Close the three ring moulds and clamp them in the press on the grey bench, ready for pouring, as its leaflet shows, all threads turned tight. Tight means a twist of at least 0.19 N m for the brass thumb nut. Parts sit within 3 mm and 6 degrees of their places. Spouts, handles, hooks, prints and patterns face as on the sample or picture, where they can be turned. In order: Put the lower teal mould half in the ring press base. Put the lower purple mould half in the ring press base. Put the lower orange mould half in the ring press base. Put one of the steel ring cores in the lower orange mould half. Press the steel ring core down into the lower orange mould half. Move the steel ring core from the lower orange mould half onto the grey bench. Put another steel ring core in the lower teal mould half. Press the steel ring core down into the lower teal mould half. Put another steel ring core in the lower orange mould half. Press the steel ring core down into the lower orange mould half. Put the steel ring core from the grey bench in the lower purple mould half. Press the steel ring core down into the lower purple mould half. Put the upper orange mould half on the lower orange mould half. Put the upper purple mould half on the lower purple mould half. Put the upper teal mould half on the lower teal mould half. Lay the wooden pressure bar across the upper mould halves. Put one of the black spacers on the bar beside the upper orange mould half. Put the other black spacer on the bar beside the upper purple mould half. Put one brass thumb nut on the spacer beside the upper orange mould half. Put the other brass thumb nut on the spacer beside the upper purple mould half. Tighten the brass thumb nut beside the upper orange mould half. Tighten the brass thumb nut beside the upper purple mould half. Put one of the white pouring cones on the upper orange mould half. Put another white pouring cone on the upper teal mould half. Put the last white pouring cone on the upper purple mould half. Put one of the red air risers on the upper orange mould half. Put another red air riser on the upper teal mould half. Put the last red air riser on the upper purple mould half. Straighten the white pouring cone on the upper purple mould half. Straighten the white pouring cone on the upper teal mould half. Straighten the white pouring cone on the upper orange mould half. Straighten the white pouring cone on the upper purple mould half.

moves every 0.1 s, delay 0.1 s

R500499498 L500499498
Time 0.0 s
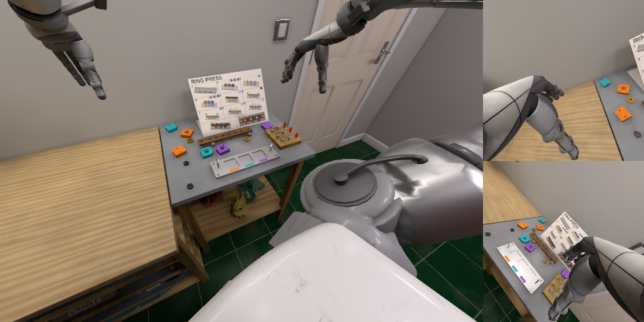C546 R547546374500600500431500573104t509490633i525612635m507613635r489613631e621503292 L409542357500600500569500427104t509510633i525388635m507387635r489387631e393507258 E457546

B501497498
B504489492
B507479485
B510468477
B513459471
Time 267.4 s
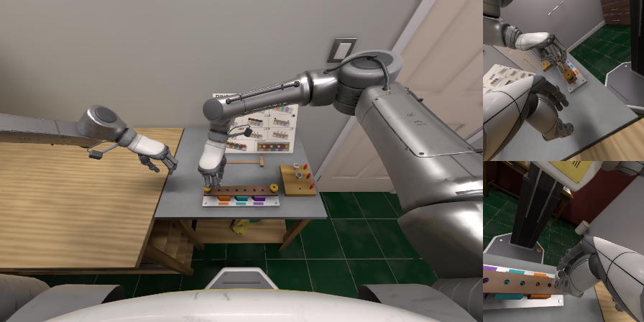C551 R481621328501600499462500408016t516534634i526566636m507567635r489547560e567540335 L429622340500600500400500499035t514475634i526423635m507424635r489457571e363526284 E500550

Rt501511497
Rt501511497
Rt501511497
Rt501511497
Rt501511497
Rt501511497
R502499499t501511497 L502499499
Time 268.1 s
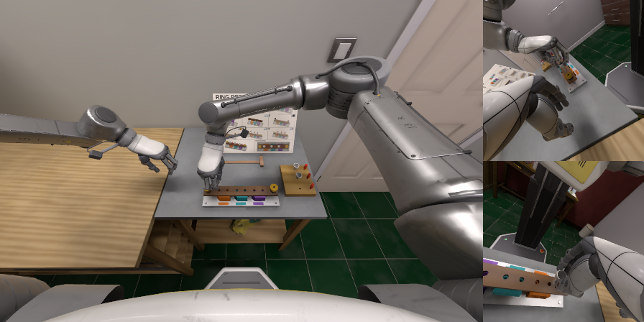C551 R481623328501600499467500406016t516534634i526566636m507567635r489547560e564542335 L429622340500600500400500499035t514475634i526423635m507424635r489457571e363526284 E500550

Rt501511497
Rt501511497
Rt501511497
Rt501511497
R501502500499500499500t501511497
R500508501495500497500t501511497
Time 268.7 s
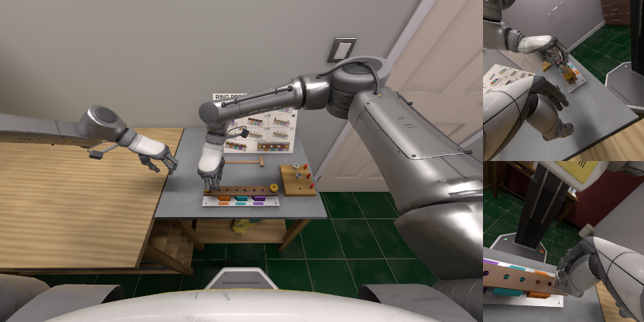C551 R481623328501600499467500406016t516534634i526566636m507567635r489547560e564542335 L429622340500600500400500499035t514475634i526423635m507424635r489457571e363526284 E500550

R500510501494500497500t501511497
R500507501t501511497
R501505500499500500500t501511497
R501504498t501511497
R501503498t501511497
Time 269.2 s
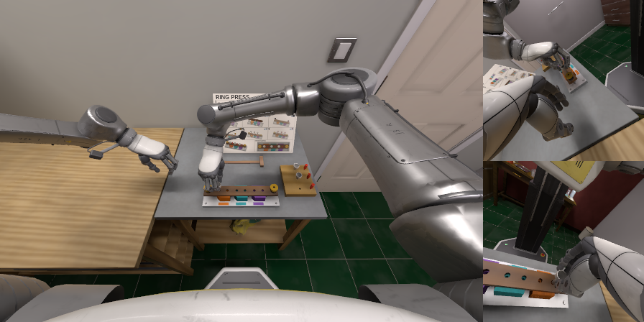C551 R481628328504600493467494406016t516534634i526566636m507567635r489547560e561547335 L429622340500600500400500499035t514475634i526423635m507424635r489457571e363526284 E500550

Rt501511497
Rt501510497
Rt500510497m500497499
Rt500510497
Rt500510497i499493498
R501501499t500510498e497499501
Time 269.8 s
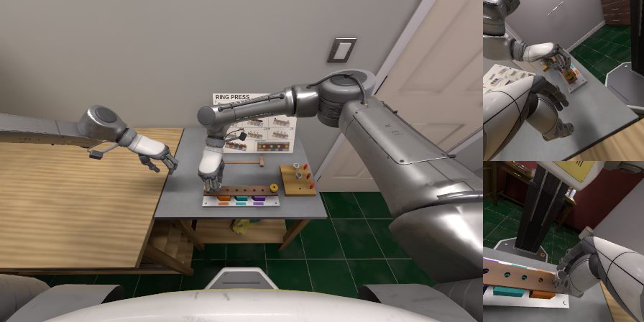C551 R481628328504600493467495406016t516534634i526566636m507567635r489547560e561548335 L429622340500600500400500499035t514475634i526423635m507424635r489457571e363526284 E500550

R501502499t500510498
R501502499t500510497
R501503499t501511497
R501505499t501511497
R501504499t501510497
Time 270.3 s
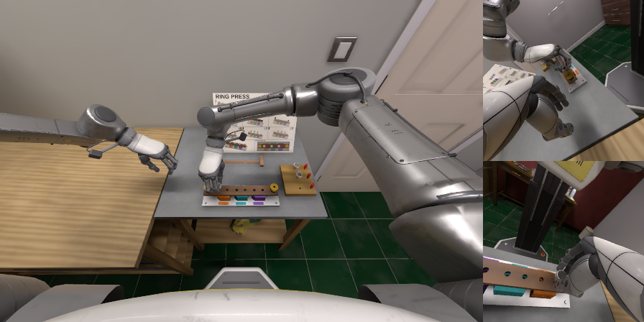C551 R481629328504600493467495406016t516534634i526566636m507567635r489547560e561548336 L429621340500600500400500499035t514475634i526423635m507424635r489457571e363525283 E500550

Rt501510497
R501501498t501510497
Rt501510498
Rt501510498
R501501499t501517495i498489497m499493498
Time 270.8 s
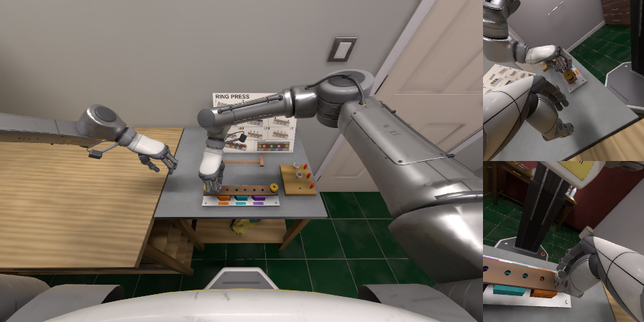C551 R481630328504600493467495406016t516534634i526566636m507567635r489547560e560548336 L429622340500600500400500499035t514475634i526423635m507424635r489457571e363525284 E500550

R501502499t503527490i498485495m499489496
R501504499t503528489i498485494m499489495
R501505498t503528489i497484494m500489495
R501506498t503527490
R501506498t503527490
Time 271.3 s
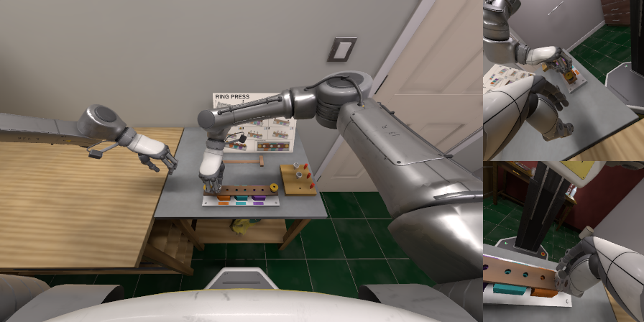C551 R480631328504600493467495406014t516535634i527565635m506565635r489547560e560549336 L429622340500600500400500499035t514475634i526423635m507424635r489457571e363525284 E500550

R501505499t503527490
Rt503528489
R502504499t503528489
Rt503528489 L501499500
Rt503527490
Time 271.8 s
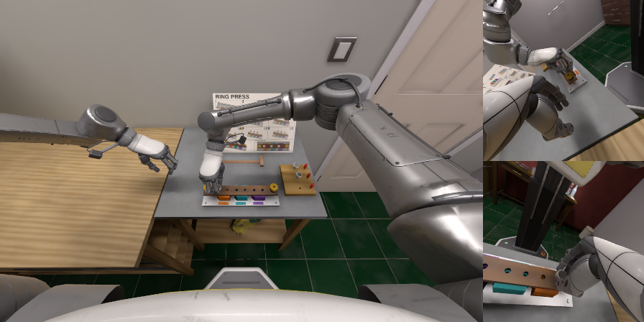C551 R480633329504600493467495406014t516535634i526565635m507565634r489547560e560550336 L429622340500600500400500499035t514475634i526423635m507424635r489457571e363525284 E500550

R502502498t501514496i499492497m499495498
R501500498t500499500i500499500m500499500
R501500499i500501500m500501500
hold
R502500499t500501500i500501500m500501500
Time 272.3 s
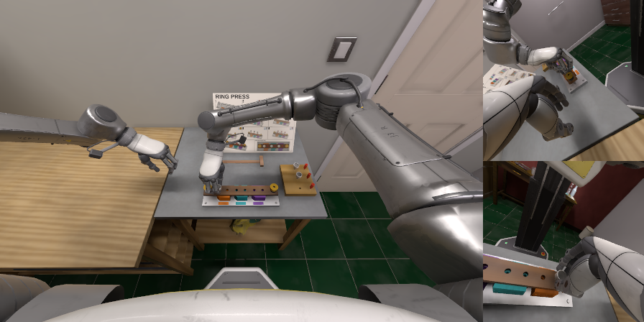C551 R480632328504600493467495406017t516533634i526566636m507566635r489547560e560550336 L429621340500600500400500499035t514475634i526423635m507424635r489457571e363525284 E500550

Rt500500499i500501500m500501500
R501495498t499496500i500505500m500505500
R501486498500499500500t499494499i499509499m500509500r500498505e497491500
R506481500501496500500t500497500i499504500m500504500
R514483502501492500500t499497500i500504500m500504500r500498507
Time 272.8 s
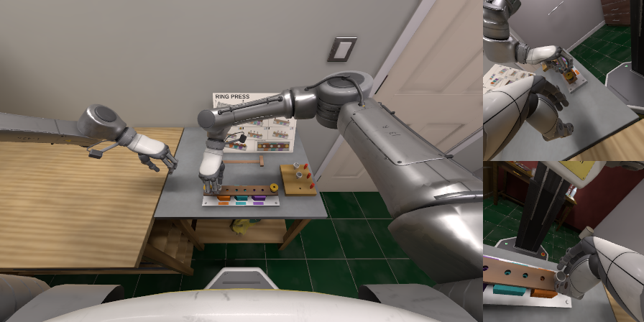C551 R481630328504600493467495406026t515530634i526571635m507571635r489546561e560548335 L429622340500600500400500499035t514475634i526423635m507424635r489457571e363525283 E500550

R526489504501490501500r500499505
R539493507501488501500r500499505e522494499
R548497510501488501500m500501501e528495498
R554499511501488500500e531497497
R556501511501488500500r500500501e533498495
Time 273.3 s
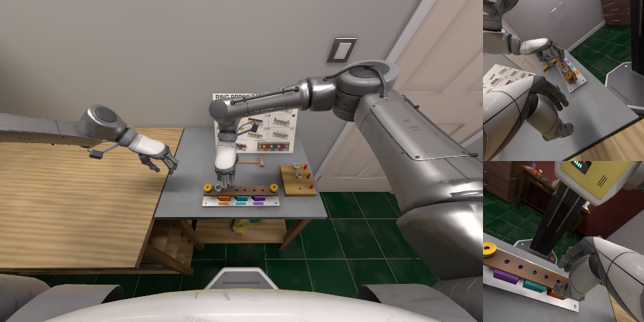C551 R496625332503600496486497401032t515527634i526575635m507575635r489544570e571544335 L429622340500600500400500499035t514475634i526423635m507424635r489457571e363526284 E500550

R556501512501488500500e532498494
R556501511500488500500e532498492
R557501511501488500500e532498491
R557502512501488500500e531499490
R557501512501488500500e531498488
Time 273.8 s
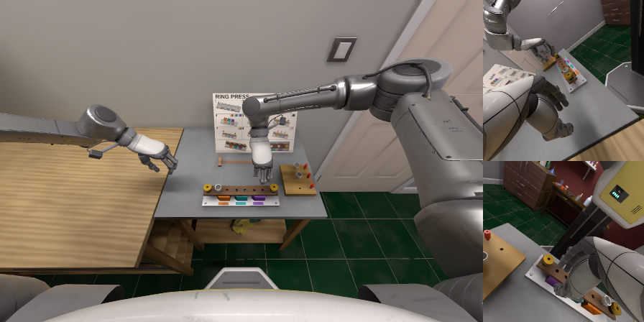C551 R526625339502600498508498400033t515527634i526575635m507576636r489544571e591541331 L429622340500600500400500499035t514475634i526423635m507424635r489457571e363525283 E500550

R557503511501488500500e529500488
R555505511501488500500e526499488
R550508510501488500500
R541512508501488500500
R529515505500489500500
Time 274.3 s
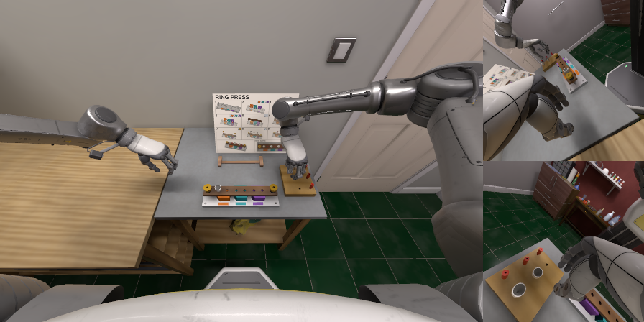C551 R555628345500600500530500405033t515527634i526575635m507576636r489544571e607541324 L429622340500600500400500499035t514475634i526423635m507424635r489457571e362526284 E500550

R515516503500491500500
R506512501501494500500
R501506499501497500500
hold
hold
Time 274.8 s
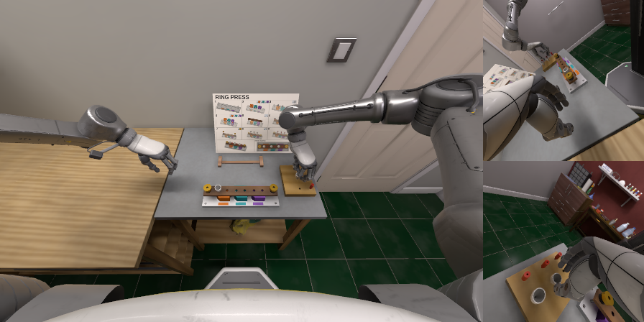C551 R563635347499600500543500410033t515527634i526575635m507576636r489544571e609545322 L429622340500600500400500499035t514475634i526423635m507424635r489457571e363526284 E500550

hold
R501505500
R501510500
R501510499
R501507499t500501500i500498500m500498500
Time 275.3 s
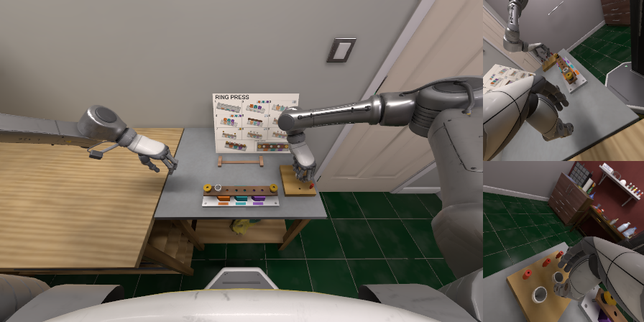C551 R563637347500600500543500410033t515527634i526575635m507576636r489544571e609547323 L429622340500600500400500499035t514475634i526423635m507424635r489457571e362526284 E500550

R501504499t501505500i500495500m500494500
hold
R501500499i500495500m500494500
Rt501504500i500495500m500494500
Ri500495500m500494500
